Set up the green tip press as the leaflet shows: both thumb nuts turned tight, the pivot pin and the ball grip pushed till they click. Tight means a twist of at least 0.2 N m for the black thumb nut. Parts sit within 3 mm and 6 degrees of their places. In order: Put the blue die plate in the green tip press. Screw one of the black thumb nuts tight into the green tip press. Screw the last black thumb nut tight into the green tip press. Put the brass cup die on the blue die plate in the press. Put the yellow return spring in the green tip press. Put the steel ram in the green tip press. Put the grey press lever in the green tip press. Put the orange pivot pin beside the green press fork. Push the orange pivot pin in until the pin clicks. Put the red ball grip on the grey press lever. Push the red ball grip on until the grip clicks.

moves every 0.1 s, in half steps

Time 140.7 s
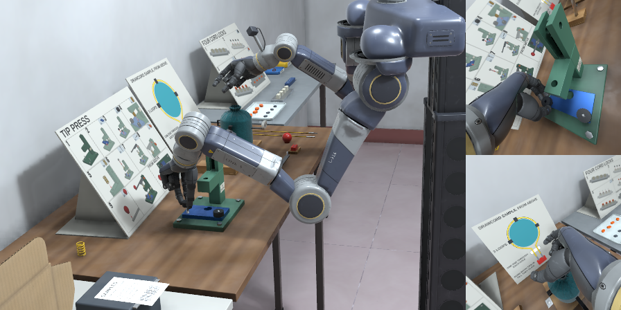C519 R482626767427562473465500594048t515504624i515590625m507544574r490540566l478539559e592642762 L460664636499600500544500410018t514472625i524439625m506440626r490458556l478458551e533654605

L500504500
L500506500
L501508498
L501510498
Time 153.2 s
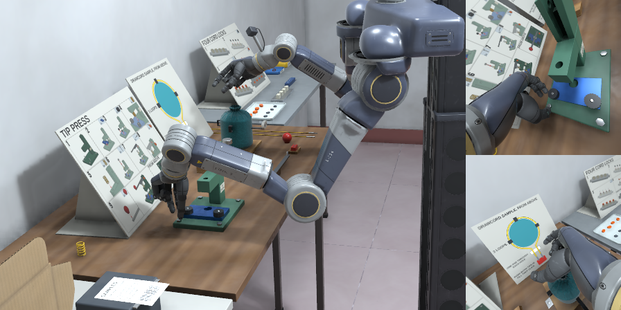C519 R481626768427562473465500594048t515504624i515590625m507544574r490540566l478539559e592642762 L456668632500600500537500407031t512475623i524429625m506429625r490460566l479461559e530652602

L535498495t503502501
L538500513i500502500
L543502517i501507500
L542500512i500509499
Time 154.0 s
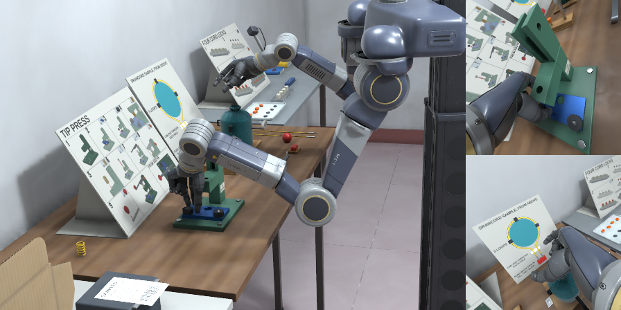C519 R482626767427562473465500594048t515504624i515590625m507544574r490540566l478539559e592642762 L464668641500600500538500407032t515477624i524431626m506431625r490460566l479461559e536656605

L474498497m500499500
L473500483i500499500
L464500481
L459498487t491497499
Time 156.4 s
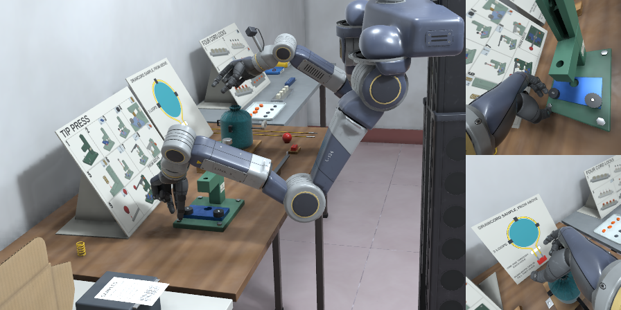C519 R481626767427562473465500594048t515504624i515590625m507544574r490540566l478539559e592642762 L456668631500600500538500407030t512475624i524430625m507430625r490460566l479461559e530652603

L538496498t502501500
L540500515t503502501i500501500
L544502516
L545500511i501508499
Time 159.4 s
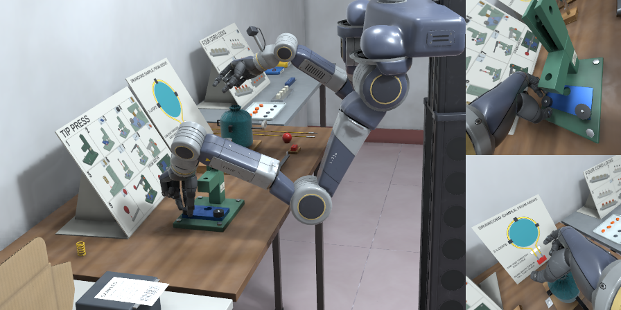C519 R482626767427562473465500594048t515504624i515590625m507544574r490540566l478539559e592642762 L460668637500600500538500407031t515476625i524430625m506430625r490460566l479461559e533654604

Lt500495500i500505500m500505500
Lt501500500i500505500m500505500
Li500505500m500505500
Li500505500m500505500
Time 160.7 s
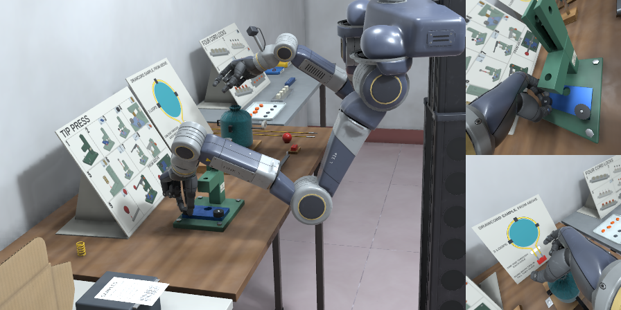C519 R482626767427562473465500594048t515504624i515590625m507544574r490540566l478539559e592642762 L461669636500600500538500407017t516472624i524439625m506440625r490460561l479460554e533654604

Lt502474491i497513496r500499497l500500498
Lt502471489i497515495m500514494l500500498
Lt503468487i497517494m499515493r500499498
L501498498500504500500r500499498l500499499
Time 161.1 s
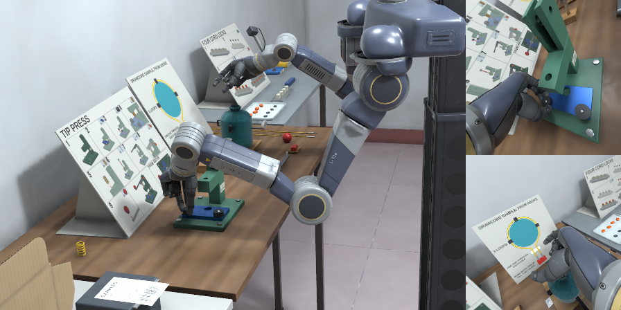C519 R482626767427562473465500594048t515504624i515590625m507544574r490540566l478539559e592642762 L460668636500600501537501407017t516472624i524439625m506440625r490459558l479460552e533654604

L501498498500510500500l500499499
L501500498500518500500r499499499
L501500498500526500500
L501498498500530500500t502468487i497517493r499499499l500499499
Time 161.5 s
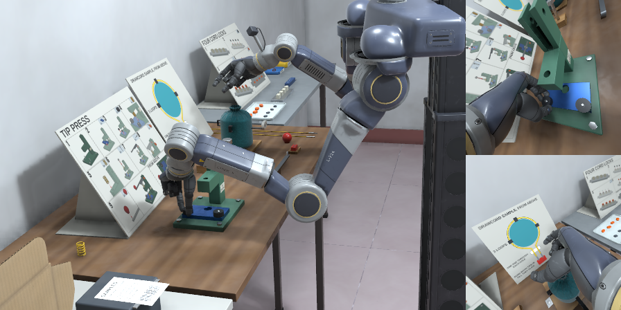C519 R482626767427562473465500594048t515504624i515590625m507544574r490540566l478539559e592642762 L460669636500600501522501403017t516472624i524439626m505442625r490458557l478459552e531652603

L503498500500532500500
L503498500500532500500
L503498500500532500500
L504498498500530500500t498469487i497519492m501511494r500499500
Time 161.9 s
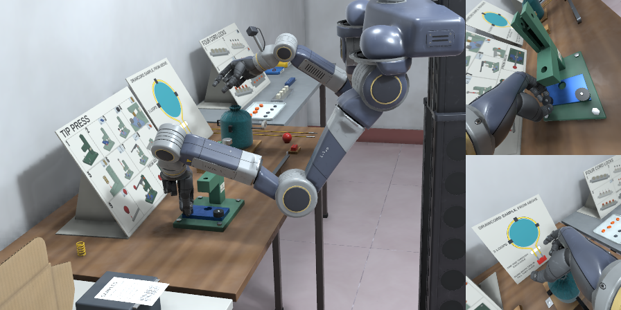C519 R482626767427562473465500594048t515504624i515590625m507544574r490540566l478539559e592642762 L460669636500600501499501400016t520471624i523438626m504443624r490458556l478458551e525649602

L504498498500526500500
L506498499500518500500t495469487
hold
Lt493470488
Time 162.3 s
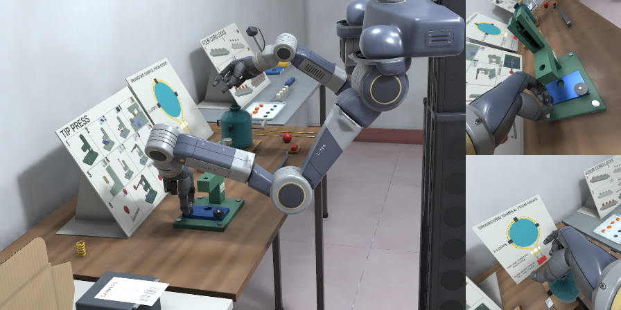C519 R482626767427562473465500594048t515504624i515590625m507544574r490540566l478539559e592642762 L460669636500600501489501401016t520471624i523437626m505443624r490457556l478458551e523646602

hold
hold
L503498500500500500500t492470488
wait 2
Lt492470487m500510495
L501498498500500500500
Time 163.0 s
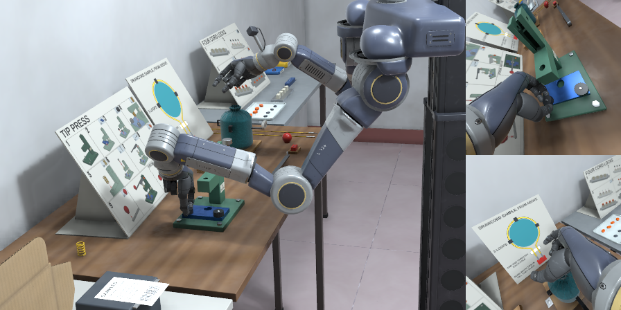C519 R482626767427562473465500594048t515504624i515590625m507544574r490540566l478539559e592642762 L460669636500600501489501401016t519471624i523437626m505443624r490457556l478458551e523646602

hold
Lt491470487
hold
Lt494479492i499515495m501507496
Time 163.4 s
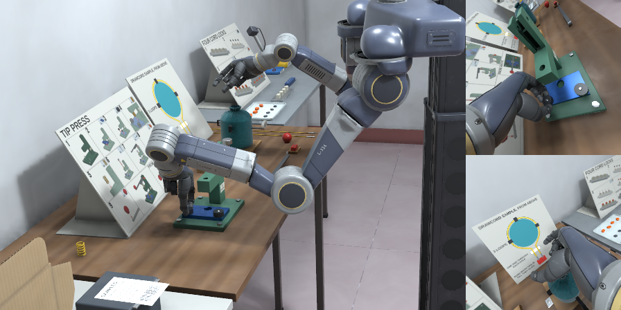C519 R482626767427562473465500594048t515504624i515590625m507544574r490540566l478539559e592642762 L460669636499600501490501400014t512469623i523437626m505444624r490457556l478458551e523646602

Lt503495499i500504499m500501499
Lt511510504i500498500m499495502
Lt509513504i499496500m499494502
Lt511513503i499495500m499494501
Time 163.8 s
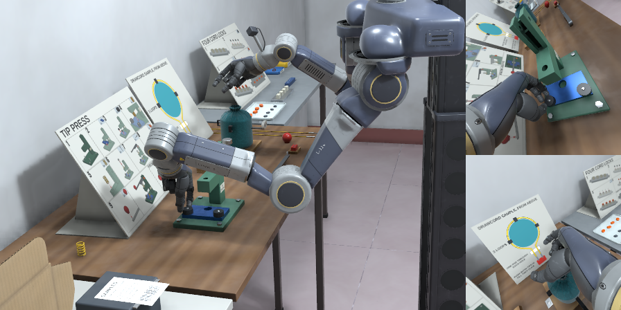C519 R482626768427562473465500594048t515504624i515590625m507544574r490540566l478539559e592642762 L459668637499600501489501401013t509467622i524436626m504443624r490457556l478458551e522646602

Lt509509501i499495500m500493500
L504502498t505509501i500493500m501489501r500500503l500501501
Lt500504501i501496500r500501504l501502505
Lt498501501r500502507l500502504
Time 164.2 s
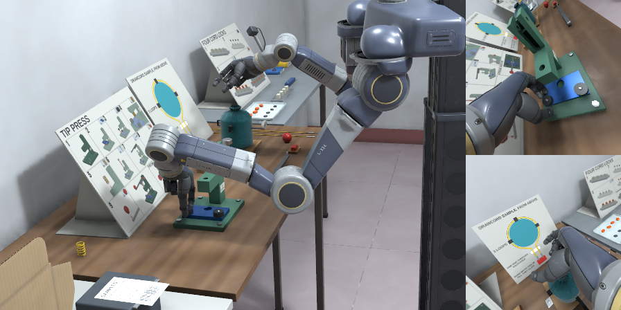C519 R482626767427562473465500594048t515504624i515590625m507544574r490540566l478539559e592642762 L460669636500600501489501401033t517479624i523429626m505432625r490457558l478459552e523646602

Lm501497500l501502504
Li500501500r500500503l500501505
Lt499499500r500500502l501500504
Lr500500502
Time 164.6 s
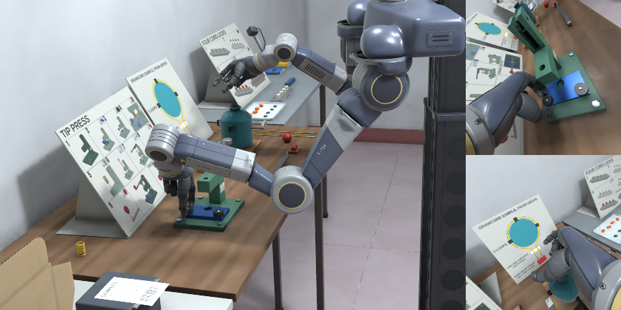C519 R482626767427562473465500594048t515504624i515590625m507544574r490540566l478539559e592642762 L460669636500600501489501401033t516477625i524429626m506429625r490459564l478461558e523646602

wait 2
Li500499500r500501501
hold
L501496498
L506486499500502500500
L507476498
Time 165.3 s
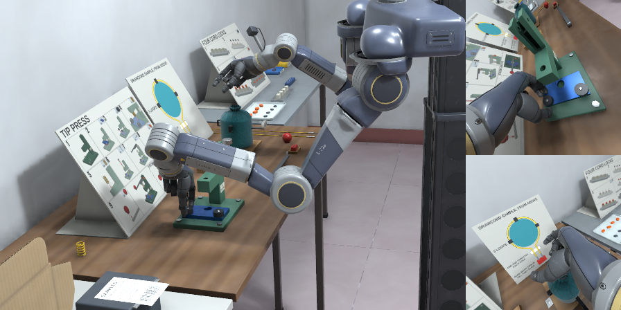C519 R482626767427562473465500594048t515504624i515590625m507544574r490540566l478539559e592642762 L460667637500600501489501401033t515477625i524429626m506429625r490460566l479461559e522646602

L502468491498502499500
L497462482
L492464475500500500500
L493468471
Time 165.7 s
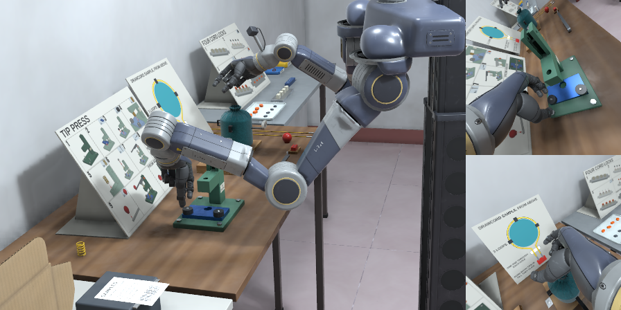C519 R482626767427562473465500594048t515504624i515590625m507544574r490540566l478539559e592642762 L459660633500600500488500401033t515477625i524429626m506429625r490460566l479461559e519643601

L495472472
L495476478
L497484485
L498490490
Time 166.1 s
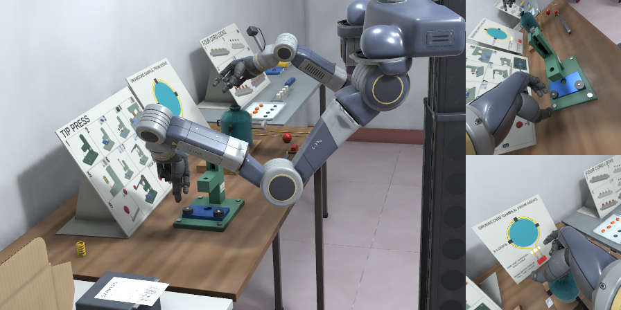C519 R482626767427562473465500594048t515504624i515590625m507544574r490540566l478539559e592642762 L458655629500600500488500401033t515477625i524429626m506429625r490460566l479461559e517640599

hold
hold
R502500501i500499500
R498510522500504500500t500509500i500495500
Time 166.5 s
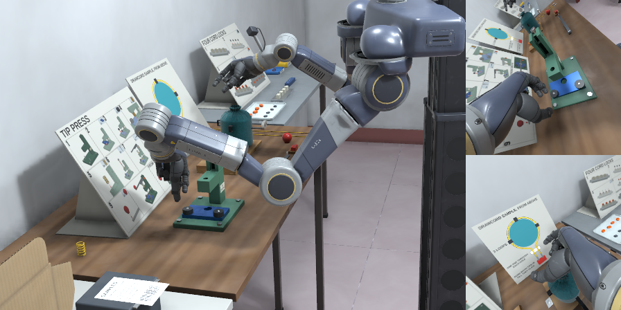C519 R482626768427562473465500594048t515504624i515589625m507544574r490540566l478539559e592642762 L457655628500600500488500401033t515477625i524429626m506429625r490460566l479461559e516640599

R493520543500508500500t500510500
R488530565500510500500t500504500i500495500e501504496
R486538579500512500500t500503500i500495500e500502497
R487542585502514501500t500499500i500499500e496502499
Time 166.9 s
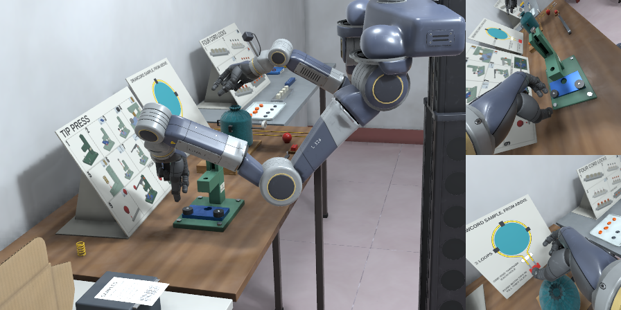C519 R479633781425562478472500596038t515511625i515583625m507544574r490540566l478539559e592643761 L457655628500600500488500401033t515477625i524429626m506429625r490460566l479461559e516640599

R487540585502514501500t500506500i500494500m500500499r500500499l500500499e490500502
R485540584500514500500t500501500i500498500m499500500r499500500l501500500e485496506
R484540585500514500500t500505500i500493500m500500499e481494510
R484540585500514500500t500499500i500501500m500500501r500500501l500500501e477492512
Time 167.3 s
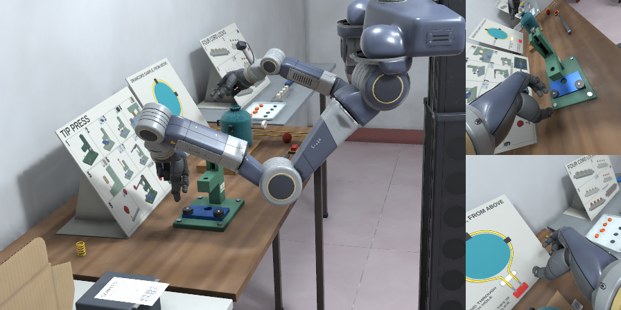C519 R475643801423562485481500598032t515514625i515579625m506544574r490540566l479539559e590642762 L457655628500600500488500401033t515477625i524429626m506429625r490460566l479461559e516640599

R484540585502516501500i500501500e473492514
R484540585502516501500e470488514
R485540584500514500500e466486516
R484540583500514500500e460482516
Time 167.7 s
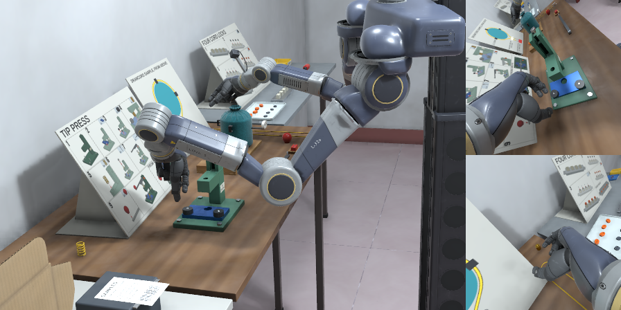C519 R472652821422562493492500600033t515513625i515580625m506544575r490540566l478539560e584640765 L457655628500600500488500401033t515477625i524429626m506429625r490460566l479461559e516640599

R482540581502514501500m500500499e455480517
R475540570503512500500
R468540551501510498500
R466532526
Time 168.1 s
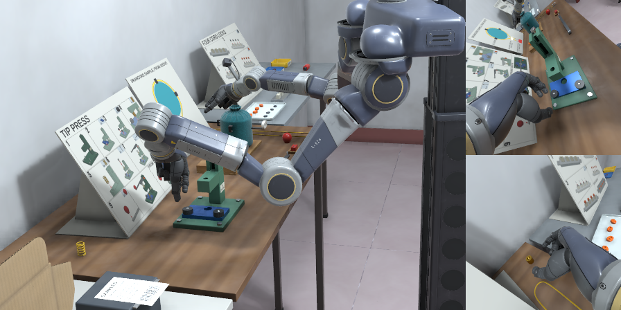C519 R466662837422563500500500600034t515513625i515580625m506544574r490540566l478539560e573635769 L457655628500600500488500401033t515477625i524429626m506429625r490460566l479461559e516640599

R469526506
R477516499
R486508499
hold
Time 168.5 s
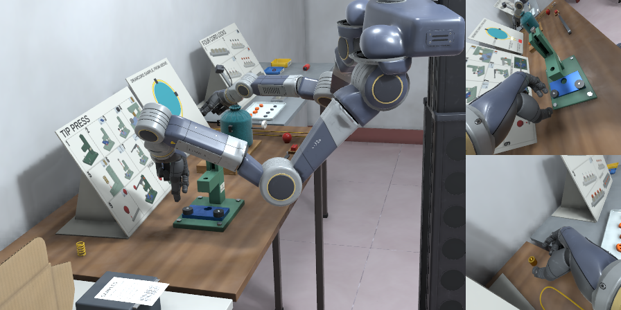C519 R461667838422563501501500600034t515513625i515580625m506544574r490540566l478539560e567634768 L457655628500600500488500401033t515477625i524429626m506429625r490460566l479461559e516640599

R500498497
hold
hold
R488508493t500505500i500495500
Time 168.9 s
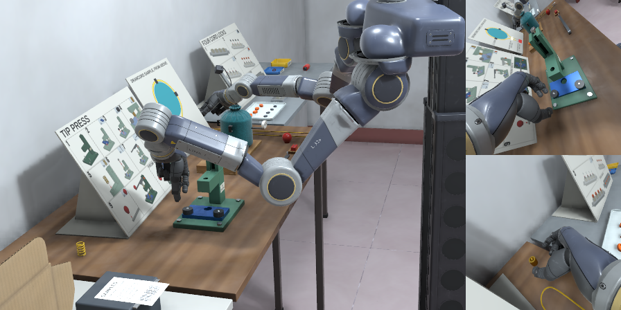C519 R460667838422563501501500600033t515513625i515580625m506544574r490540566l478539560e567634768 L457655628500600500488500401033t515477625i524429626m506429625r490460566l479461559e516640599

R474518491
R470522493t500505500i500495500
R474520497t500505500i500495500
R481514497t500504500i500495500
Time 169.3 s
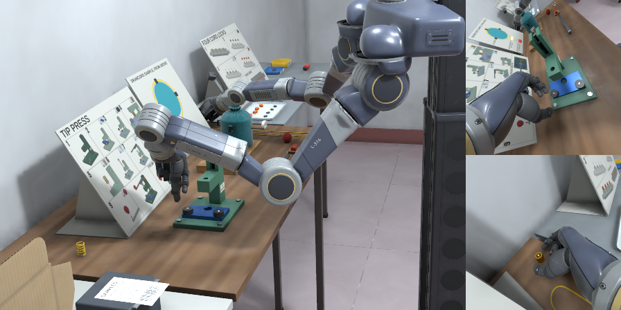C519 R454672837422563501501500600024t515520625i515573626m506544574r490540566l478539560e560633767 L457655628500600500488500401033t515477625i524429626m506429625r490460566l479461559e516640599

R488506498t500504500i500495500
R496500499t500505500i500494500
Rt500505500i500494500
Rt500505500i500494500
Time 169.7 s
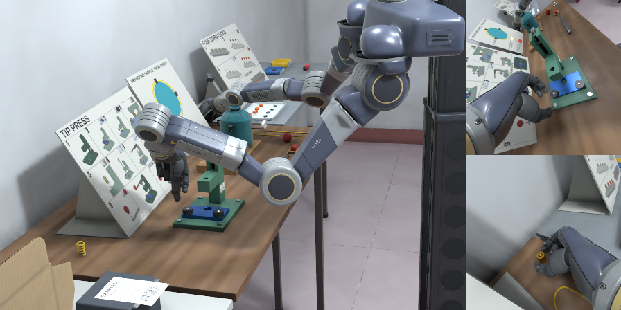C519 R452673837422563501501500600015t515525625i515566626m506544574r490540566l478539560e557632767 L457655628500600500488500401033t515477625i524429626m506429625r490460566l479461559e516640599

Rt500505500i500494500
Rt499505500i500494500
Rt500505500i501494500
Rt500505500i501494500
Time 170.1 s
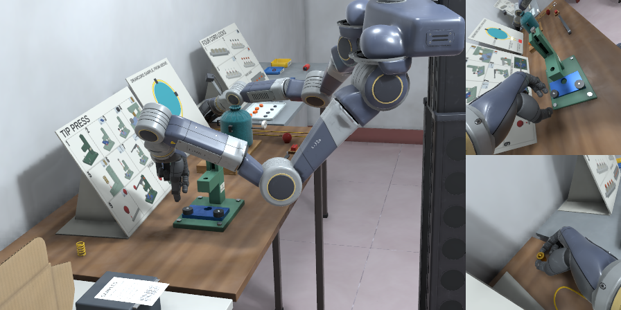C519 R452673837422563501501500600008t515529625i516561626m506544574r490540566l478539560e557632767 L457655628500600500488500401033t515477625i524429626m506429625r490460566l479461559e516640599

Rt500505498i501494498l501500499
Rt501511496i502488495m500500498r500500497l501501498
Rt502517494i503483493m500500497l501500497
Rt502518494m500500497r500500497l501500497
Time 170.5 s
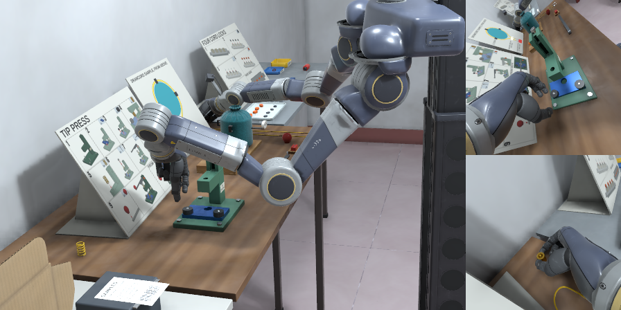C519 R452673837422563501501500600006t515530624i517559625m506544572r490540564l479539558e557632767 L457655628500600500488500401033t515477625i524429626m506429625r490460566l479461559e516640599

Rm500500497r500500497l501500497
Rm500500497r500500497
Rm500500497r500500497l500500498
Rm500500497r500500497l500500498
hold
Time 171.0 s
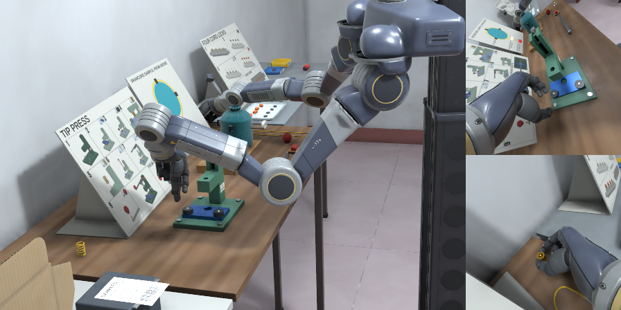C519 R452673837422563501501500600006t515531624i517559625m506544567r490540559l479539554e557632767 L457655628500600500488500401033t515477625i524429626m506429625r490460566l479461559e516640599

R501494498m500500497r500501497l500501498
hold
Rt503517495m500500497
R503498497m500501498r499501499l500501499
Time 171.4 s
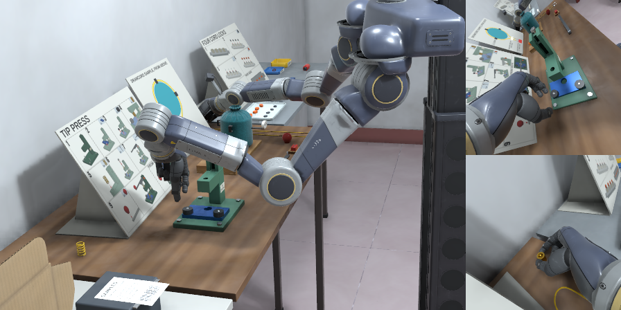C519 R452673837422563501501500600006t515531624i517559625m506544564r490541557l479540552e557632767 L457655628500600500488500401033t515477625i524429626m506429625r490460566l479461559e516640599

R503490497 L504498493503496500500
R503478497 L504494485507488498500e507506482
R513464497m500500499r500501499l500501499e518496510 L504490477510478498500e512508466
R534454497e539502512 L504486470514472496500e518512463
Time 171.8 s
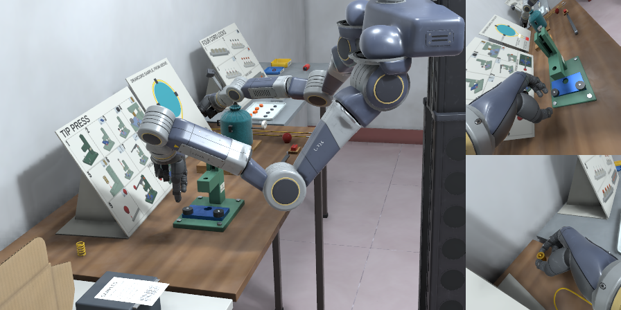C519 R454668837422563501501500600007t515531624i517559625m507545563r490542556l478542551e560632768 L458653625501600506500506400033t515477625i524429626m506429625r490460566l479461559e518641595

R549450497e554508511 L507486467517468496500
R557452498e555510506 L508486465517466496500
R557450488e556510502 L505486465515468494500
R554446469e558514496 L504486467515468494500
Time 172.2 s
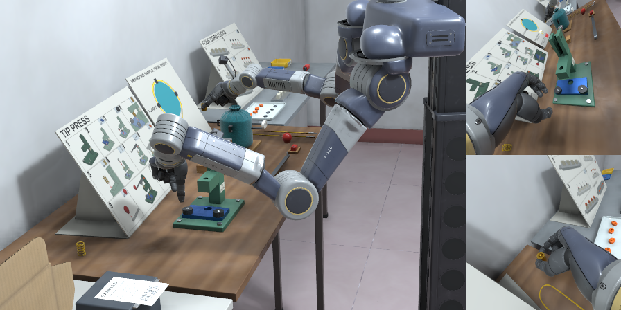C519 R466657835422563501502500600006t515531624i517559625m507545563r490542556l478542551e572635769 L459650619502598518525517405033t515477625i524429626m506429625r490460566l479461559e523645591

R543448445500496500500e551520488 L505488465515466494500
R529452421e539526481 L507488464517466496500
R519454404500494500500e529528477 L505486465517468496500
R513458399500494500500e519526477 L505486465515468494500
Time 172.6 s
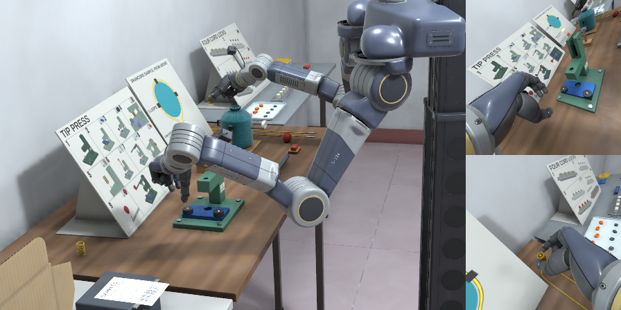C519 R472647817422563499499500600006t515531624i517559625m507545563r490542556l478542551e582640765 L459647612500595531549527417033t515477625i524429626m506429625r490460566l479461559e528649591

R512460398500494500500t504517495r500501500e514522477 L507486467515468494500
R510460397500494500500e508518481 L507488467515466494500
R510460397499494502500e503514484 L507488467517466496500
R510460397499494502500e497512487 L507486467515468497500
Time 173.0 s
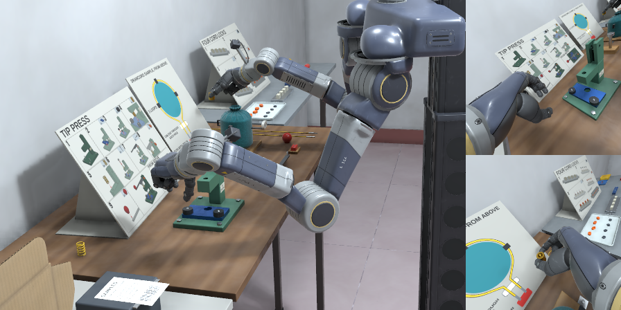C519 R474639798422562497496499600006t517531624i517559625m507545563r490543556l478542551e584645760 L460645606495591540567533434033t515477625i524429626m506429625r490460566l479461559e533652591

R510460397500494500500e489508491 L508486468515468494500
R509462395500494500500e483506496 L506486468515468494500
R504468394498494499500e474504497 L506488468515468494500
R498476392498494499500e466502498 L508488468515466494500
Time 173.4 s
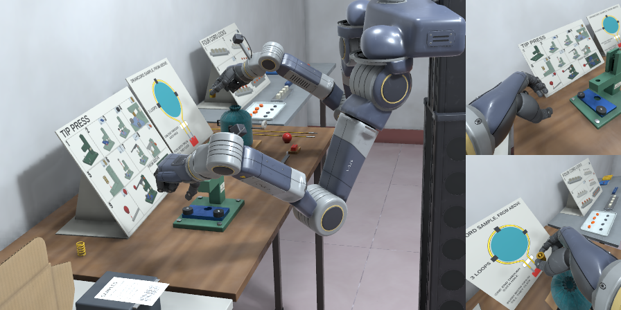C519 R476631773422562493491500600006t517531624i517559625m507545563r490543556l478542551e581647759 L461641598487586549584536460033t515477625i524429626m506429625r490460566l479461559e537655592

R491488391500494500500e457502496 L508486468517466496500
R484498391500494500500e450502492 L507486470515468497500
R477506393e444502490 L507486470514468496500
R475514396500496500500e440502484 L508488468515468494500
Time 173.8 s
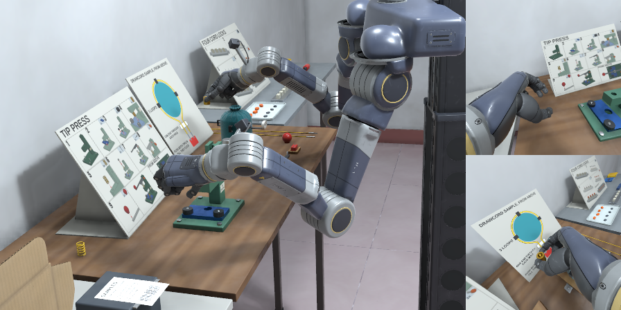C519 R471631749422562491488499599006t517531624i517559625m507545563r490543556l478542551e571647757 L462638592476580554592536487033t515477625i524429626m506429625r490460566l479461559e542657594

R472518396500494500500e438502480 L507488470515468494500
R471520398e434498476 L507486470515466494500
R474518406500496500500e437496476 L509486471517466496500
R478516417e445496475 L509488471517468496500
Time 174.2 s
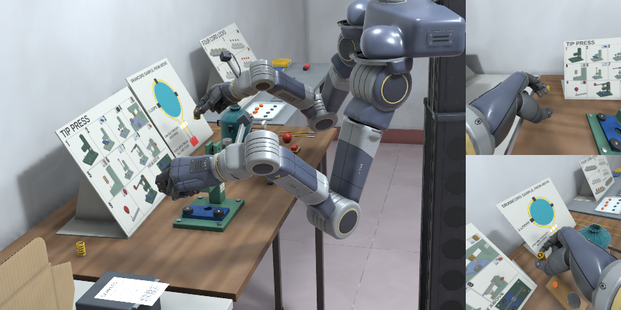C519 R465635727423563489485499599006t517531624i517559625m507545563r490543556l478542551e557647752 L463635585465575557593532515033t515477625i524429626m506429625r490460566l479461559e545659596

R484512438498496499500e457496477 L509486471515468494500
R489506460e472496484 L509486471515466494500
R495502478e484496492 L507486472514468496500
L507486472514468496500
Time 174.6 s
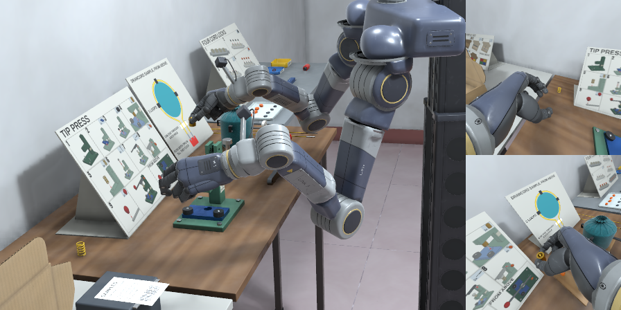C519 R463637719423563487484500599006t517531624i517559625m507545563r490543556l478542551e550646748 L463632578454570555588525541033t515477625i524429626m506429625r490460566l479461559e547660597

L507486472515466494500
L507486472515466494500
L507486472517468496500
L507486472517468496500
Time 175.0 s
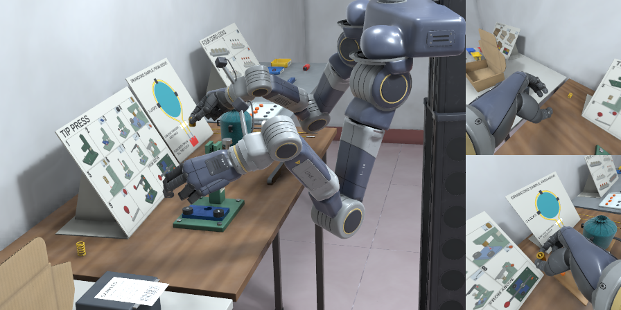C519 R463637719423563487484500599006t517531624i517559625m507545563r490543556l478542551e550646748 L464629572443565550575515565033t515477625i524429626m506429625r490460566l479461559e548660598

L507486472514468496500
L507486472514468496500
L508486475514468496500
L508488478512472495500
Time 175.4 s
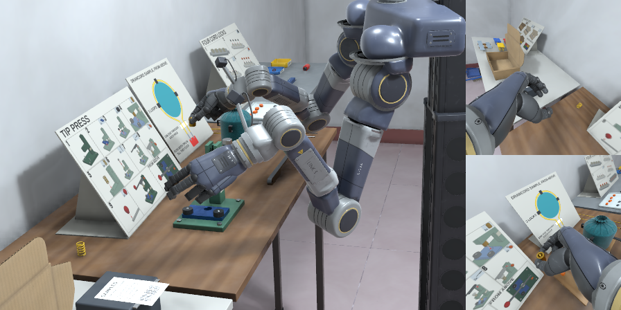C519 R463637719423563487484500599006t517531624i517559625m507545563r490543556l478542551e550646748 L465626565434562542557505582033t515477625i524429626m506429625r490460566l479461559e546660599

L506492484509480495500
Rt501517495 L503494490507488498500
L502496494503492500500
hold
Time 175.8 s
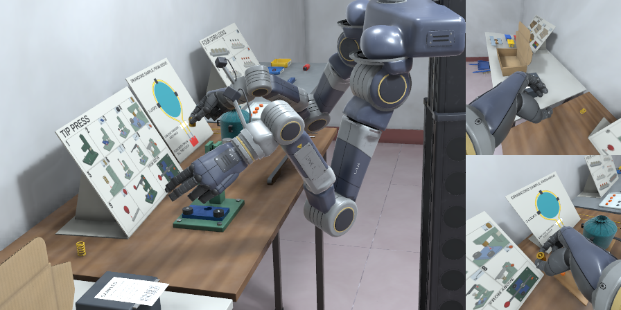C519 R463637719423563487484500599006t517531624i517559625m507545563r490543556l478542551e550646748 L465625563431562538549500587033t515477625i524429626m506429625r490460566l479461559e544659599

L503498500500500500500
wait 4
R502500501
hold
R502500501
hold
hold
hold
